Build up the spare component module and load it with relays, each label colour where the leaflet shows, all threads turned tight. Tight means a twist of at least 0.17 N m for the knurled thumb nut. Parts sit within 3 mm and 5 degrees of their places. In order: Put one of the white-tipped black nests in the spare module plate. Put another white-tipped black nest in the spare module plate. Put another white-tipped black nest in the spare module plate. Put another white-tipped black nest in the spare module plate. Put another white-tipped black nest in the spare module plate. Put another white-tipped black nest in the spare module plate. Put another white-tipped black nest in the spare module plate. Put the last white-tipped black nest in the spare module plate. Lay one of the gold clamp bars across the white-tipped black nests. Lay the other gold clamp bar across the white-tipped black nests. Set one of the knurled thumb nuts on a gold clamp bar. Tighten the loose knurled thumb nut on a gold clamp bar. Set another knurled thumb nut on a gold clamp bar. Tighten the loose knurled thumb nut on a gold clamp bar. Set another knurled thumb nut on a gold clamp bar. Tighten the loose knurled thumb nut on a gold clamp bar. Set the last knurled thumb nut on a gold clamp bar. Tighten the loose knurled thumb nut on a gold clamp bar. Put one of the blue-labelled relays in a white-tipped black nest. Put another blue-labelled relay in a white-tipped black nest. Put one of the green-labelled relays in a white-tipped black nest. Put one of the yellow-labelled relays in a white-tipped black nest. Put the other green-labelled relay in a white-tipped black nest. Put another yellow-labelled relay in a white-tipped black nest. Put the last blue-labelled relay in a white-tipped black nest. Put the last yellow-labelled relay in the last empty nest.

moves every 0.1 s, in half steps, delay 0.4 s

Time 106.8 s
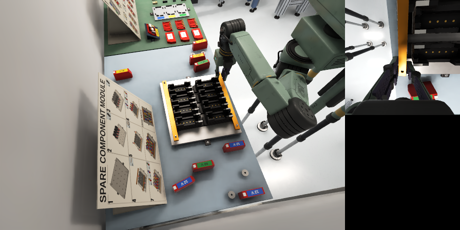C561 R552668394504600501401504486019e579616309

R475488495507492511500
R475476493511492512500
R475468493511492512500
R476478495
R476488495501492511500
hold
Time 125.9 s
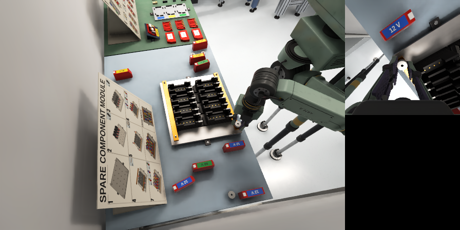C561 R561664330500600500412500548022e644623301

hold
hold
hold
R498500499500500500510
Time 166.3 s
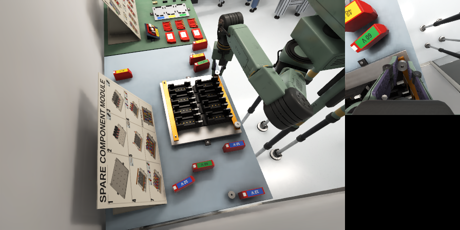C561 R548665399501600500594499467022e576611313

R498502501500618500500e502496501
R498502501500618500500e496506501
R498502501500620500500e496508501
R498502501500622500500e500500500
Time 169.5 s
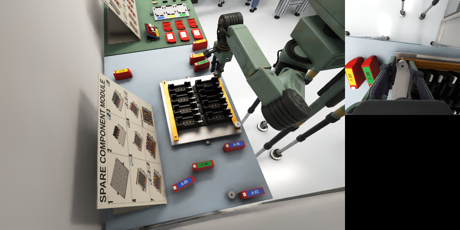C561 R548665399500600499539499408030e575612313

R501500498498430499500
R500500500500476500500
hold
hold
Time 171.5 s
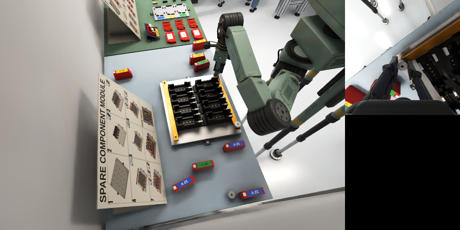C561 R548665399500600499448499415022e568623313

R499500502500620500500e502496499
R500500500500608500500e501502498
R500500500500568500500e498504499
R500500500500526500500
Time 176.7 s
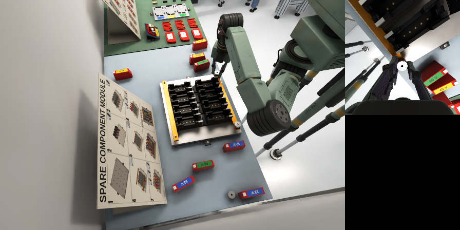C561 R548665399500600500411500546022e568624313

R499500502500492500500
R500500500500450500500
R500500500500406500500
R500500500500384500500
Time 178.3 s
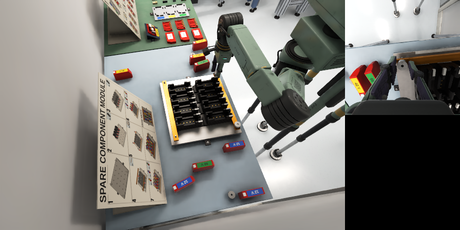C561 R548665399500600499518499402030e575612313

R502500501500392500500e516478503
R500500500500432500500
hold
hold
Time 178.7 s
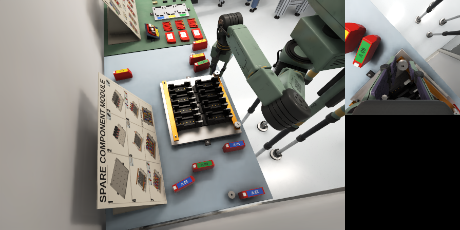C561 R548665399500600499588499453030e575612313

R500500500500500500500
hold
R500500500500500500490
hold
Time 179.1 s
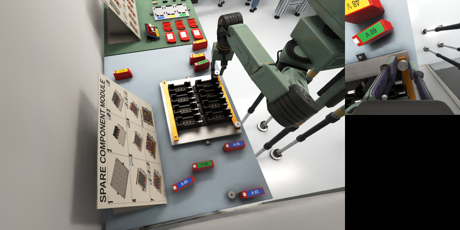C561 R548665399501600500600499493030e578608314

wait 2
R500500500500508500500
R500500500500550500500e476534495
R500500500500596500500
R498500499500614500500e455570497
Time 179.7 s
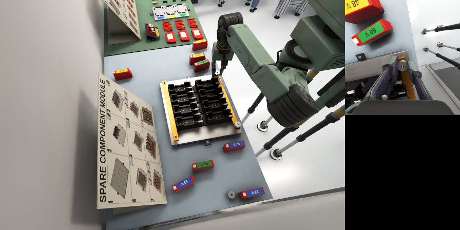C561 R548665399501600500600499493023e578608314

R498500499500616500500e463562499
R498500499500618500500e477538501
R498500499500616500500e496508499
R498500499500618500500e504494499
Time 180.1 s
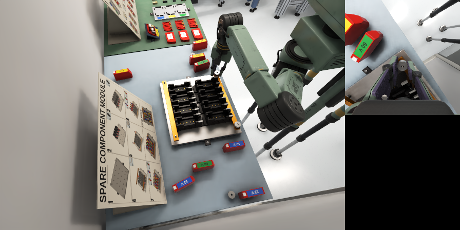C561 R548665399501600499585499447022e573615313

R498500499501618498500e501502498
R498500499501618498500e500502500
R498500499500618500500e502498499
R498500499502618501500e505498497
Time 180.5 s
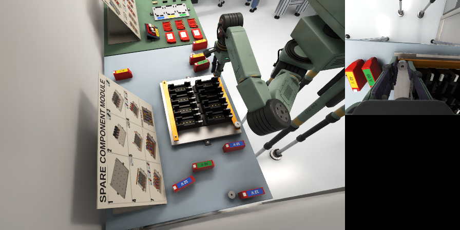C561 R548665399500600499512499401022e568623313

R498500499500618500500e501502496
R498500499500618500500e498504499
R498500499500616500500e501502498
R498500499500618500500e502498499
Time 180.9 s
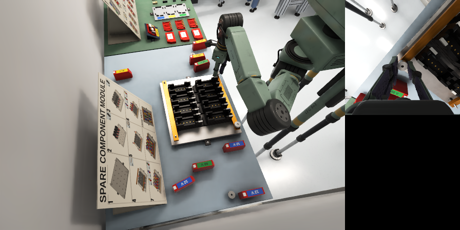C561 R548665399500600499430500429022e568623313

R498500499500610500500e504494499
R498500499500570500500
R498500499500524500510
R498500499500504500507
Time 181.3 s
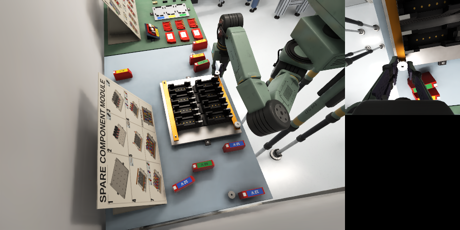C561 R548665399500600500401500510022e568624313

hold
hold
R500500500500490500500
R500500500500448500500e523462499
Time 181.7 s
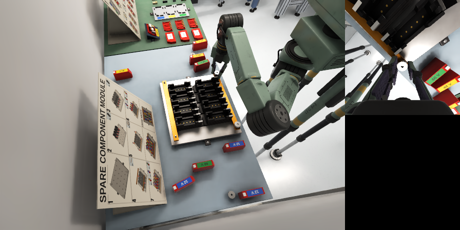C561 R548665399500600500414500550027e568624313

R502500501500406500500
R502500501500386500500
R500500500500384500500e522464502
R498500499499384502500e501498498
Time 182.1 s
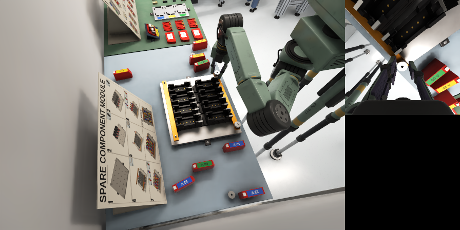C561 R548665399500600500410500544030e568624313

R500500500499382502500e494508498
R500500500500380500500e500500500
R500500500500382500500e502496501
R500500500500382500500e500500500
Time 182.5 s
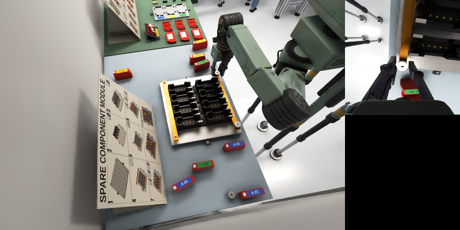C561 R548665399500600499408500461030e575612313

R500500500499380502500e498502499
R500500500499384502500e500500500
R500500500500384500500e498502499
R500500500500382500500e498504499
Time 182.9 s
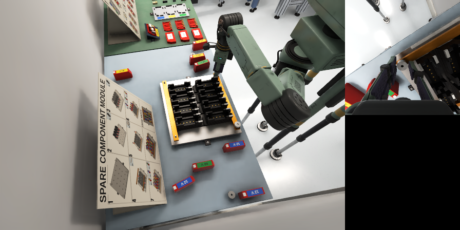C561 R548665399500600499474499404030e575612313

R500500500500382500500e504494501
R500498500500380500500e514480502
R500498500500388500490e516476503
R500500500500430500500
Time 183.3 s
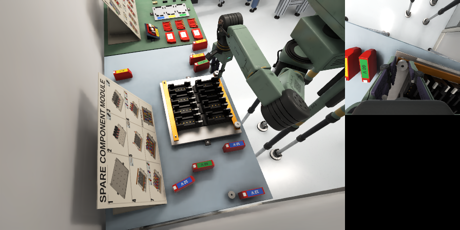C561 R548665399501600499558499419030e575612313

R500500500500476500500
hold
R498500501499510502500
R498500501500550500500e476534495
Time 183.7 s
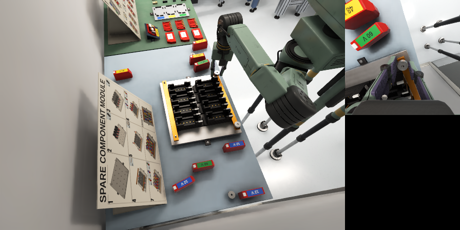C561 R548665399501600500599499489027e577609314

R498500501500596500500
R498500501502616501500e454576495
R498500501502620501500e461566499
R498500501502622501500e477540501
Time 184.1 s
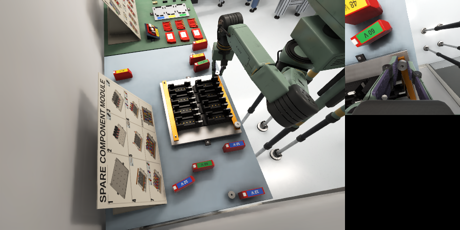C561 R548665399501600499599499486023e577608314

R498500501502622501500e494512500
R498500501500620500500e502496499
R499500502500618500500e500500500
R499500502502620501500e501506498
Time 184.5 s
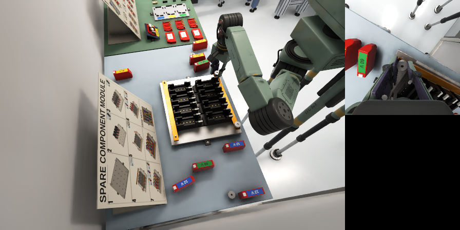C561 R548665399501600499555499416022e569621313

R499500502502620499500e501504498
R499500502501620498500e502496499
R500500500500618500500e498506499
R500500500500616500500e498506499
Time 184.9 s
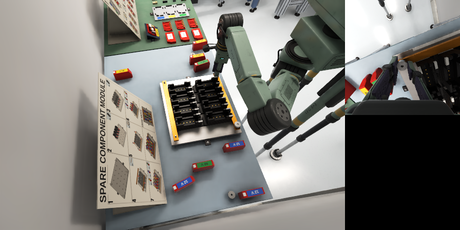C561 R548665399500600499468499405022e568623313

R500500500500618500500e501502498
R500500500500620500500e502498499
R500500500501612498500e502498499
R500500500501568498500
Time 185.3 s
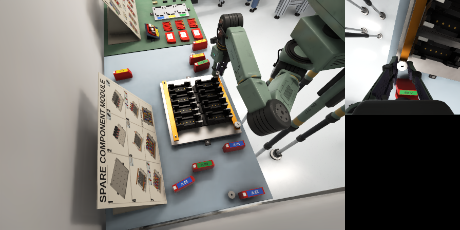C561 R548665399500600499406499466022e568623313

R500500500500522500500e502498499
hold
hold
R500500500500500500507
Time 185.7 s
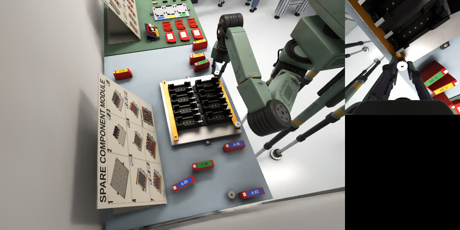C561 R548666399500600500411500547022e568623313

hold
hold
hold
R500500500500492500500
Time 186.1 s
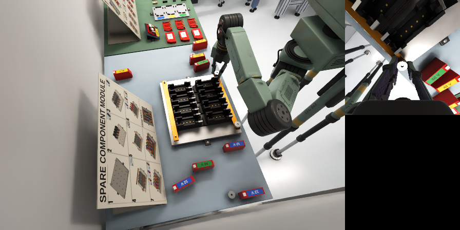C561 R548666399500600500413500550023e568623313

R500500500500450500500
R501500498500406500500
R501500498500386500500
R500500500500380500500e524460503
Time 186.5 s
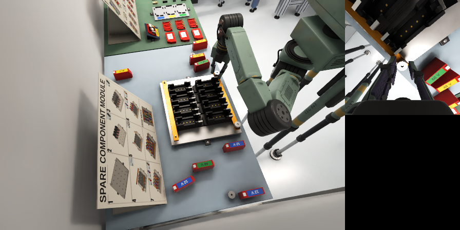C561 R548666399500600500413500549030e568623313

R500500500500382500500e501494502
R498500499500382500500e492510500
R500500500500382500500e498502499
R500500500499380502500e502496501
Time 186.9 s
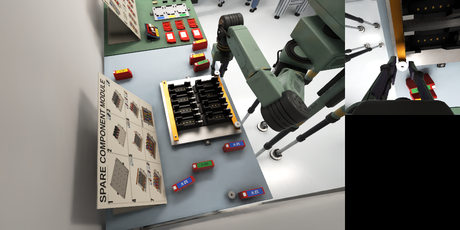C561 R548666399500600499402500482030e575613313

R500500500499380502500e499498502
R500500500500382500500e498502501
R500500500500382500500e499500502
R500500500500384500500e498504499
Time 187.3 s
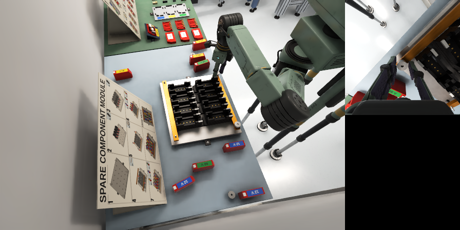C561 R548666399500600499453500412030e575612313

R500500500500382500500e498504499
R500500500500380500500e504492501
R500500500500382500500e513478504
R502500501500392500490e513480504
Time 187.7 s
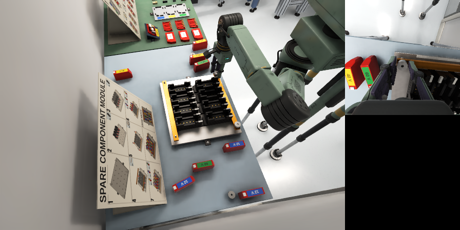C561 R548666399500600499539499408030e575612313

R500500500500432500500
hold
R500500500500496500500
R498500499500508500500
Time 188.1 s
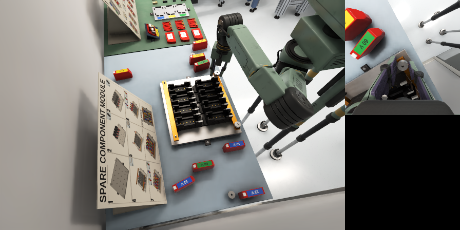C561 R548666399501600499596499473030e576610314

R498500499500550500500e476536495
R498500499500596500500
R498500499500616500500
R498500499500618500500
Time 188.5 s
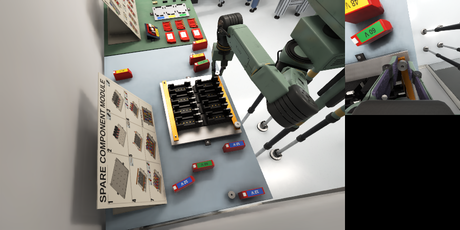C561 R548666399501600500600499492022e577608314

R498500499502618501500e476542503
R500500500502618501500e496510501
R500500500500618500500e504492499
R500500500500620500500e502498499
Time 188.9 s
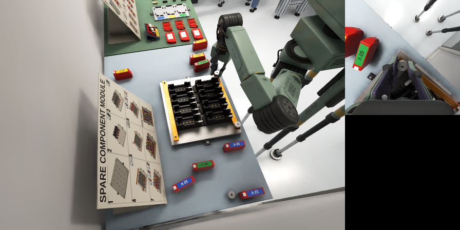C561 R548666399501600499571499430022e571618313

R500500500500616500500e500502500
R500500500500618500500e500500500
R500500500500618500500e502498499
R500500500500618500500e498506499
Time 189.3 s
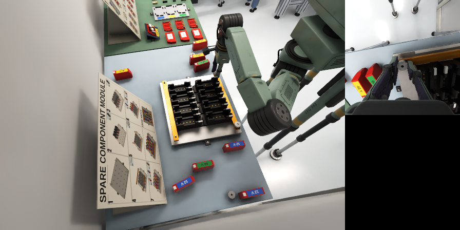C561 R548666399500600499489499401022e568623313

R500500500500620500500e498506499
R500500500500618500500e502498499
R498500499500618500500e502498499
R498500499500610500500e494512500
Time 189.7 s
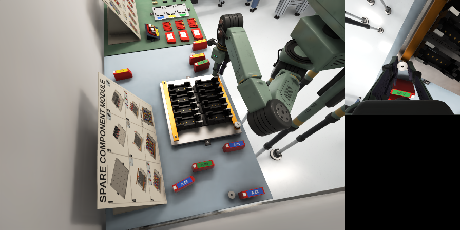C561 R548666399500600500416499446022e568623313

R498500499500568500500
R498500499500522500507
R498500499500504500500
hold
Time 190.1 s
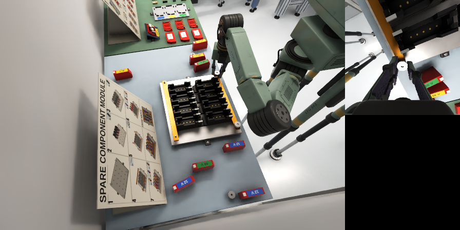C561 R548666399500600500405500532022e568624313

hold
R500500500500490500500
R500500500500450500500
R500500500500406500500
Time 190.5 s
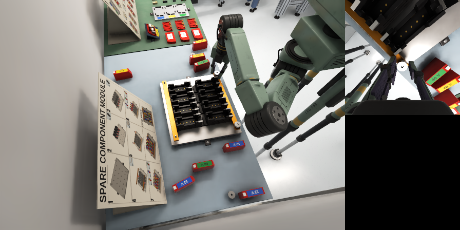C561 R548666399500600500414500550029e567626313

R502498501500386500500
R500498500500384500500e532446503
R500500500500382500500e514478502
R500500500500382500500e508488502
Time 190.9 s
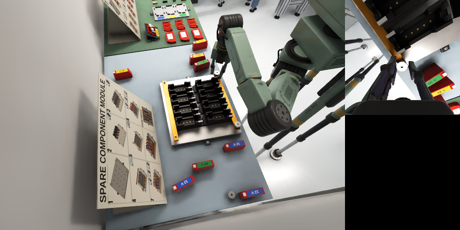C561 R548666399500600500403500526029e568623313

R500500500500382500500e504494501
R500500500500384500500e496506499
R500500500500384500500e494510498
R500500500499380502500e494508498
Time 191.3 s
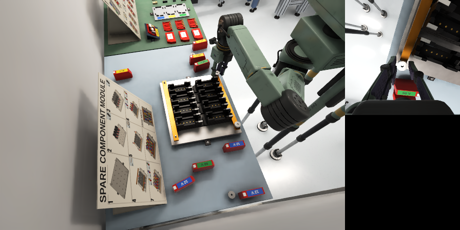C561 R548666399500600499420500440029e575612313

R500500500499382502500e502496501
R500500500500382500500e504494501
R500500500500382500500e501500498
R500500500500382500500e498502499
